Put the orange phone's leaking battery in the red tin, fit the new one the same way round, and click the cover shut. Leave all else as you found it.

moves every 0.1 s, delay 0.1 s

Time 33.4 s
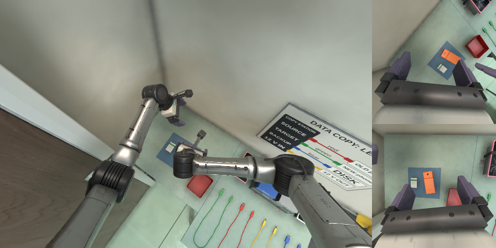C566 R505691308521582554593500463094e575639273 L492683345553585498497500400094e445636267 E495566

R500504500e500505499 L500504500e497503501
R500511500e500512499 L500511500e497510501
R500518499e500518499 L499517500e498518500
R500522499e500521499 L500523500e500521500
R500527500e499523498 L500528500e501521500
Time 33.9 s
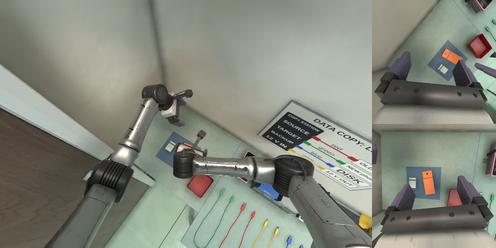C566 R505692308521582554593500463094e575639273 L492684345553585499498500400094e445636267 E495566

R500525500e499522499 L501525500e501521500
R500523500e500521500 L500522500e501521500
R500521500e500521500 L500520500e500521500
R500520500e500520500 L500520500e500521499
R500518500e501520500 L500519500e500521499
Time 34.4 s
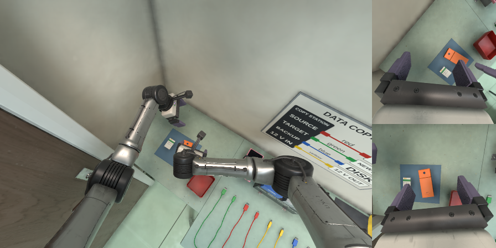C566 R505693308521582554593500463094e575640272 L492685345553585499498500400094e445636268 E495566

R500520500e500521500 L500521500e500521500
R500521500e500521500 L500521500e499521500
R500521500e500521500 L500521500e499521500
R500517500e501520501 L500517500e499522499
R500511500e501516502 L500511500e499518499
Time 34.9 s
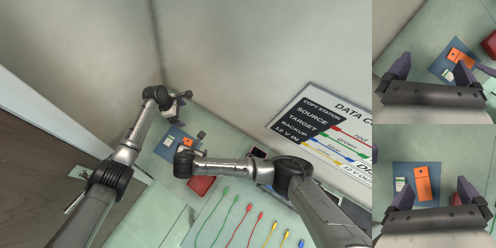C566 R505692308521582554593500463094e575639272 L493684345553585499498500400094e445636268 E495566

hold
hold
hold
hold
hold
R495505503500500500492 L504510494
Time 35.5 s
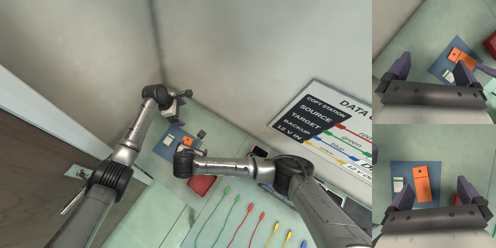C566 R505691308521582554593500463094e575639273 L492683345553585499498500400094e445636267 E495566

R488509506500500500477 L509521489
R482514508 L513532482500501501500
R479518509500500500476 L516537480
R482521508 L515536483
R487523506 L512532487
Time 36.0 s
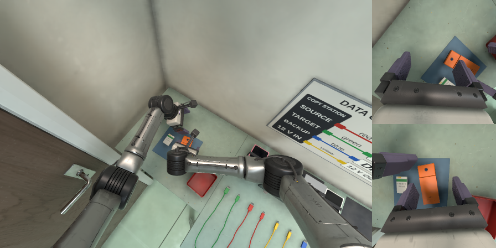C566 R497698312521582554593500463066e564641273 L499697337553585498497500400094e450640262 E495566

R493519503 L509525493
R497514501 L505520496
R500510500 L502515498
R501507500 L501516498
L501517498
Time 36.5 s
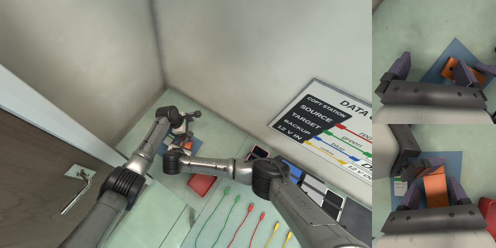C566 R494707313521582554593500463065e560643271 L502706335553585496496498400094e454638264 E495566

R501501499
hold
R500500499500500500470
hold
hold
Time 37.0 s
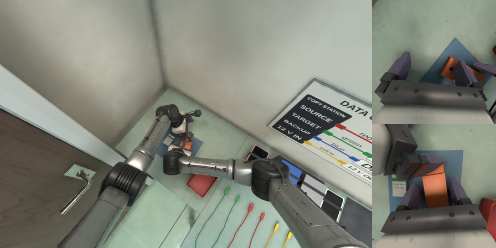C565 R494707313521582554593500463064e560643271 L502707335552585493496494400094e454637265 E495566

hold
R500499499
hold
hold
hold
R499498499502500500500 L501514497511500499500
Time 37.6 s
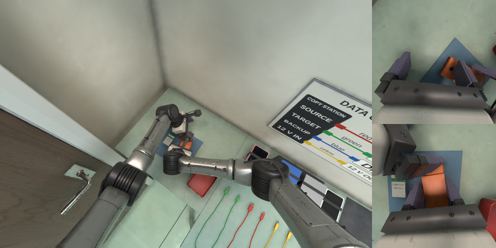C566 R495707313522582554593500463049e560643271 L502707335552585493496494400094e454637265 E495566

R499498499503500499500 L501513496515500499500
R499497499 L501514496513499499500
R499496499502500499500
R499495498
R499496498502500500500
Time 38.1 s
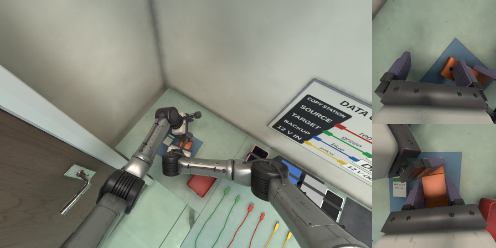C565 R494706313523579556593500463049e559643271 L502706334553585500496502400094e452641261 E495566

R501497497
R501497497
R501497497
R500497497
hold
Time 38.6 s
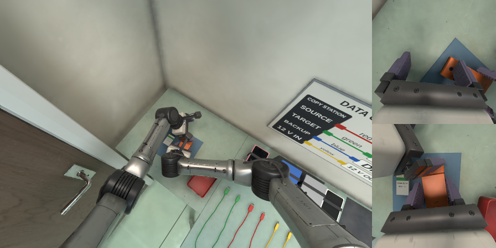C565 R494704313523579557593500463050e560642271 L502706334553585500496502400094e452641261 E495566

hold
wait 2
R501501497
R502501496
hold
hold
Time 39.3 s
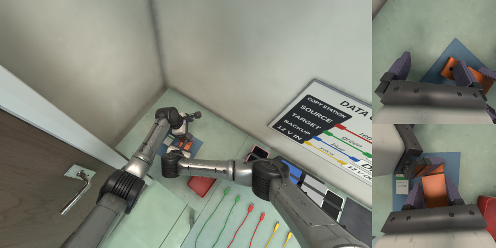C565 R494704312523579557593500463049e560643271 L502706334553585500496502400094e452641261 E495566

hold
L501510498504499500500
L500503500501499500500
L499493502501500500500
R501499499 L496481506501500500500
R509494501 L487470514
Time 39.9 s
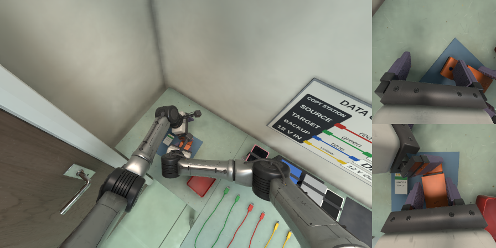C566 R494704312523579557593500463049e560642271 L501703335552585498496500400094e451640262 E495566

R520490504 L479463521
R534494507499500500500 L476459524500500499500e481488515
R544500507498500500500 L477457523
R547504507497500501500 L485454519
R545506507 L496450514
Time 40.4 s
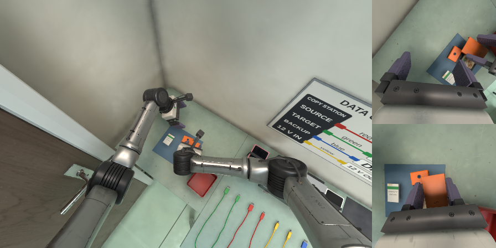C566 R510701314522580556593500463049e578639271 L490682346553585498497500400094e443635269 E495566

R538513506499499501500 L505448509
R528519504 L510448505
R516520501499500500500 L513448503
R507516500499500500515 L513450503
R502508501500500500500 L511459503
